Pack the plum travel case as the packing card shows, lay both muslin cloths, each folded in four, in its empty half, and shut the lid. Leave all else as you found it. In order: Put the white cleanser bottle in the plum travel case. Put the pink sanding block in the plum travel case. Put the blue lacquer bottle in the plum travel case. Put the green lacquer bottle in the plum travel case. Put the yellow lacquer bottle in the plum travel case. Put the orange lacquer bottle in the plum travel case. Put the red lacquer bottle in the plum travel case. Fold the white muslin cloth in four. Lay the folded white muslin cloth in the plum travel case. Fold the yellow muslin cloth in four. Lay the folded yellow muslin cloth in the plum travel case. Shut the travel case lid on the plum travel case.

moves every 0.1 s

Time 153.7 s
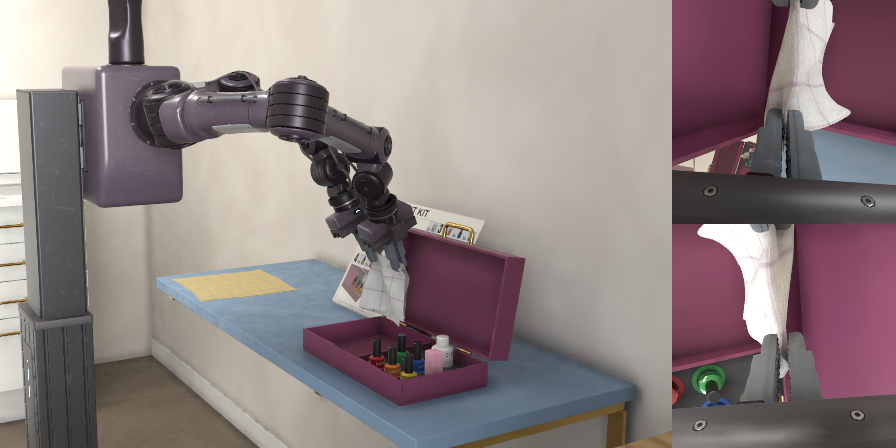C510 R533605702528589536578457546007e483519613 L522605721545589506422543454003e444518770

hold
R498499502 L498499502
R498498502 L497499502
hold
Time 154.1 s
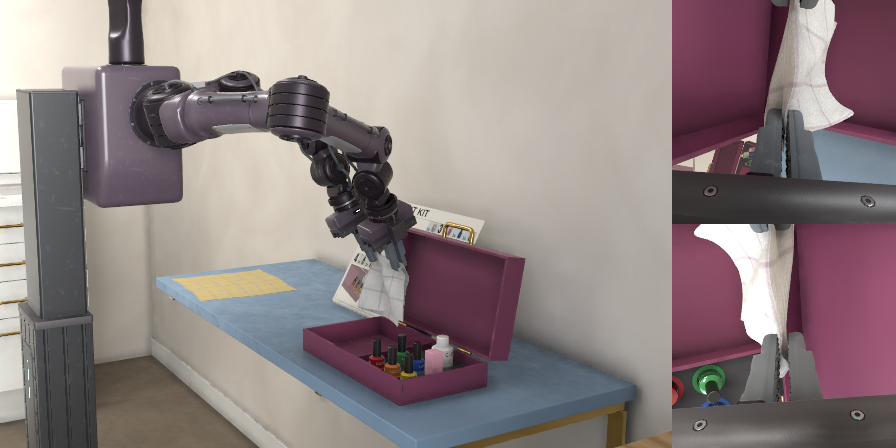C510 R533605702528589536578458546007e484519613 L522605721545589506422543454003e443518770

hold
hold
hold
hold
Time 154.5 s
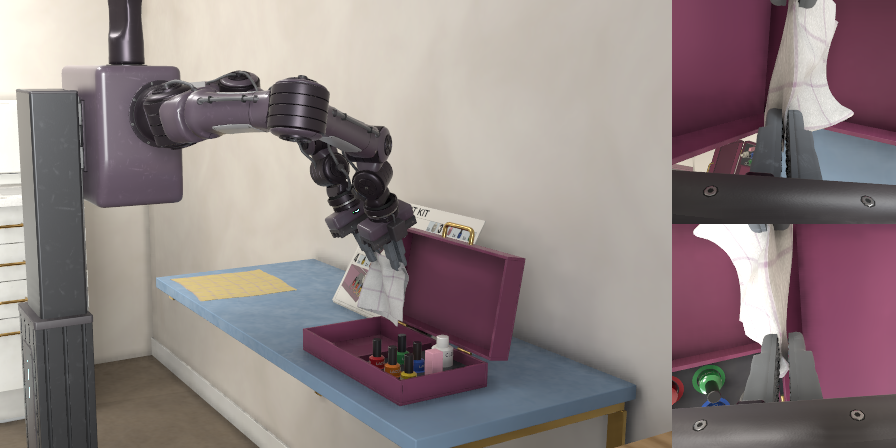C510 R533605702528589536578458546007e484519613 L522605721545589506422543454003e443518770

hold
hold
hold
hold
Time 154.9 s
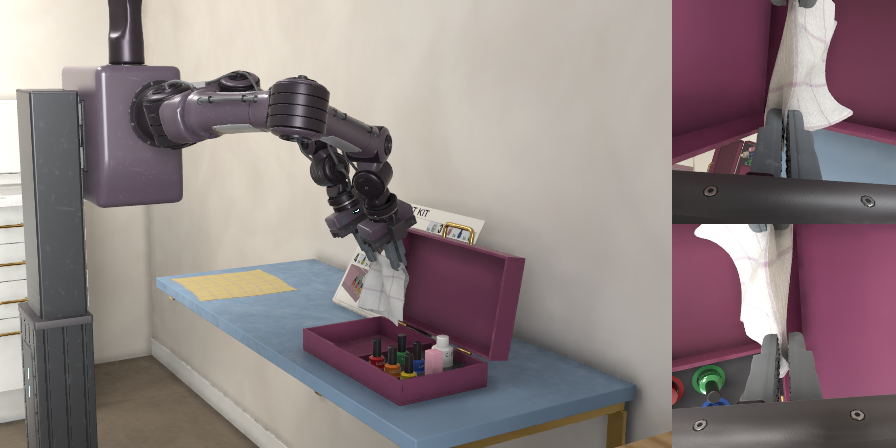C510 R533605702528589536578458546007e484519613 L522605721545589506422543454003e443518770

hold
R498511500 L498511500
R499523499 L499523499
R503528500501500499500 L502528500501500499500
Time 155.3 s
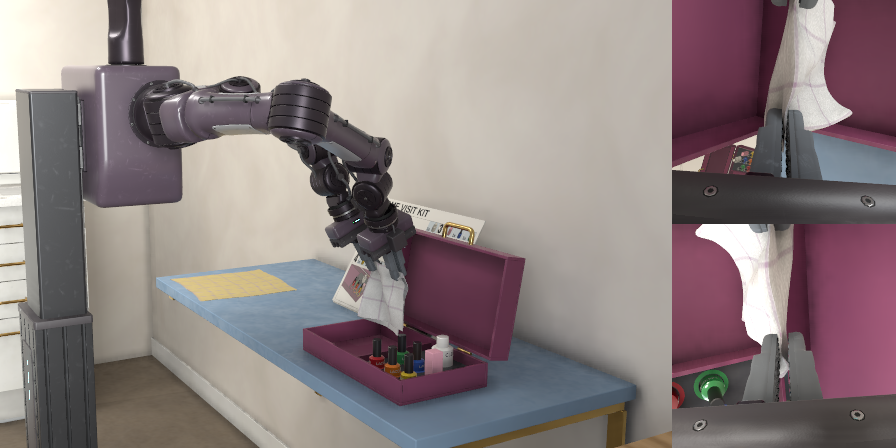C510 R534611702528589536578457546007e484520614 L522611721545589506422543454003e444522769

R507527504502500498500 L507527503502500498500
R510525507503500496500 L511525507503500496500e500527493
R513522508503500495500e508512511 L512522509503500495500e498531498
R509520506502500496500 L508521507502500496500e497528498
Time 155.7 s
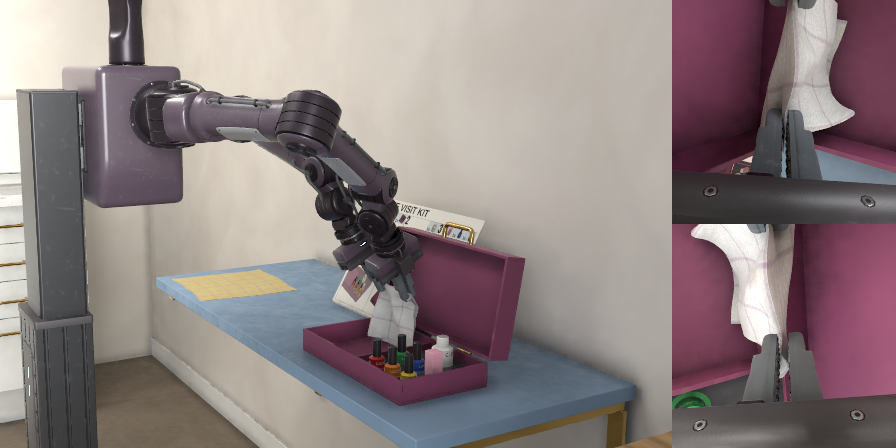C510 R539623705532586539576452544006e487524618 L527623724550586509425548456003e444532767

R501519502501500497500 L501519503501501497500e497524498
R490517495500500500500 L489518495500500500500
R479516489499500503500 L478516489499500502500
R474515485498500504500 L474515485498500503500
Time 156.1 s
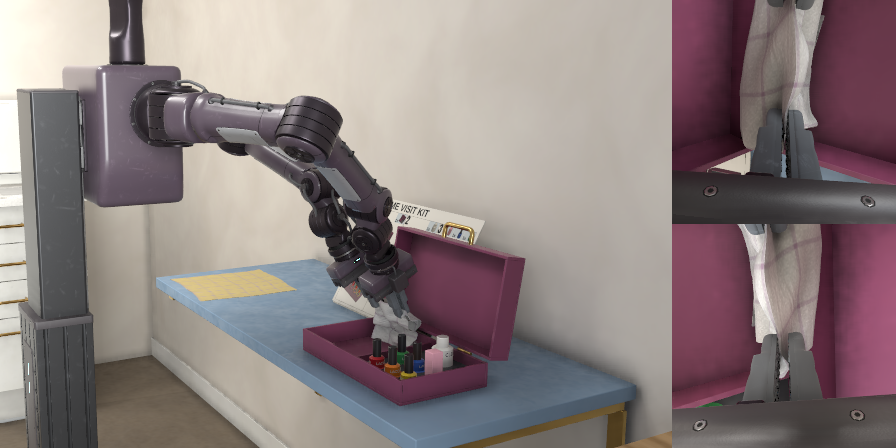C510 R535630703532587539576452544006e488527618 L524630721550586509424548456003e443540767

R474515485498500503500 L474515486497500504500
R475516487498500502500 L475516488e496517500
R477516488e493509492 L477516489499500502500e495519500
R478516489499500501500 L477516488
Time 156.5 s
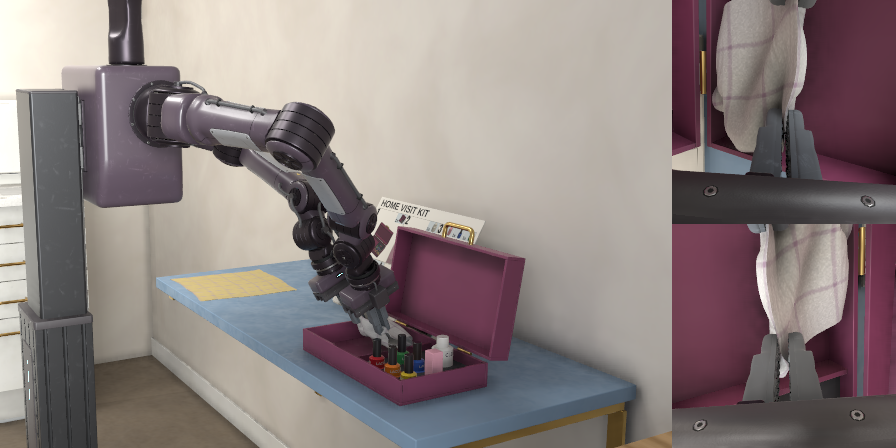C510 R524638696529589536578456545006e484530614 L512638715545589506422543454003e441546768

R478515488 L478515488e495516497
R478515488 L477516488e493520498
R478516488500500501500 L478516488
R479515489e493508494 L479515489
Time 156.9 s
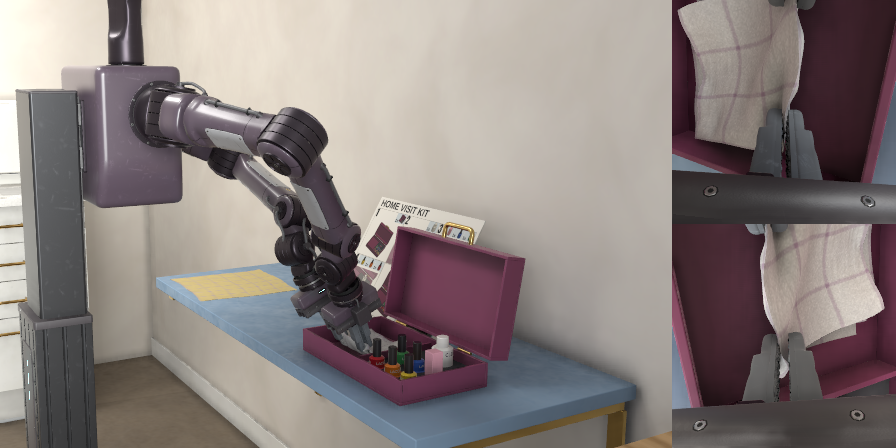C510 R514646691527589536578458546007e482532611 L503646709545589506422543454003e438554768

R482513490 L482513491500500501500e494513496
R488508494 L488507494
hold
L498500500499501500500
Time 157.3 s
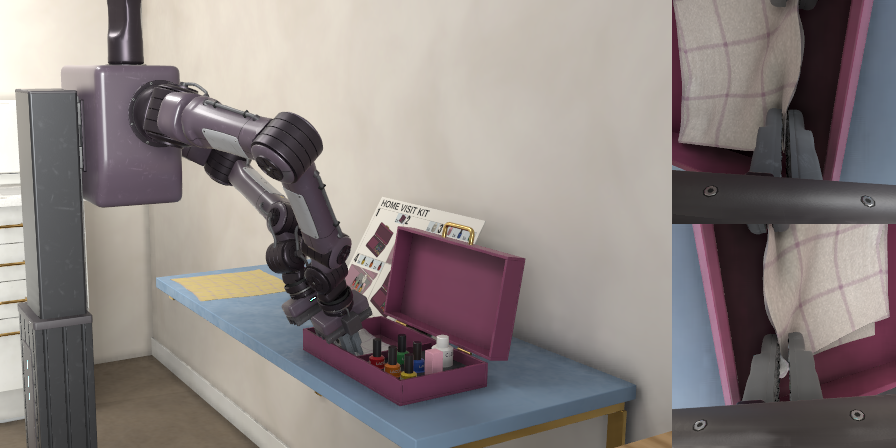C510 R511649688527589536578458546007e480534609 L499648707545589507422543454003e437557767

R499499500
hold
hold
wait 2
R499500500
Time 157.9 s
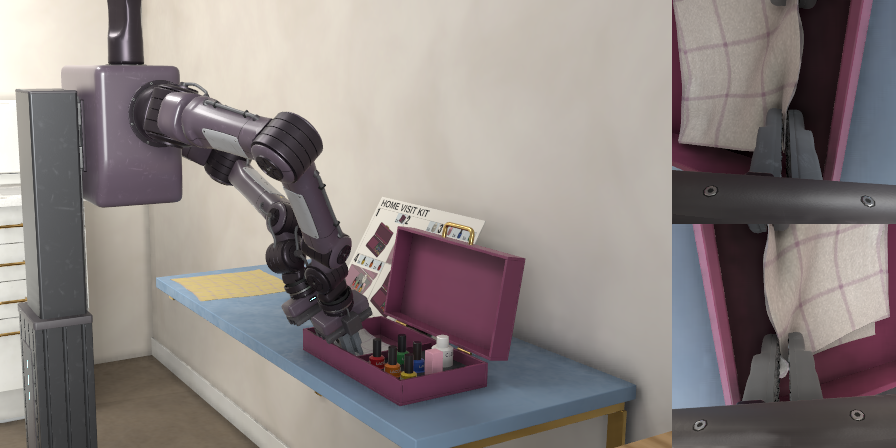C510 R511649688527589536578458546007e479534609 L499648707545589506422543454003e437557767

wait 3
L498500500
hold
R499499500500500500510 L498500500500500501513
hold
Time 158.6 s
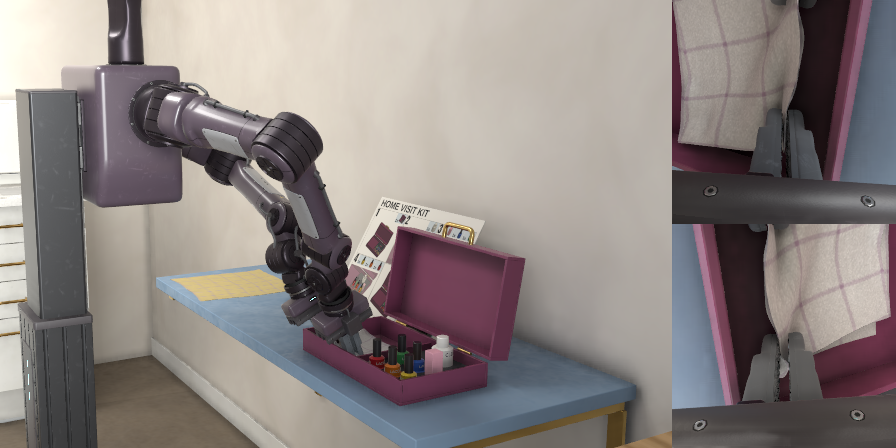C510 R511649688527589536578458546007e480534609 L499648707545589506422543454003e437557767

hold
hold
hold
hold
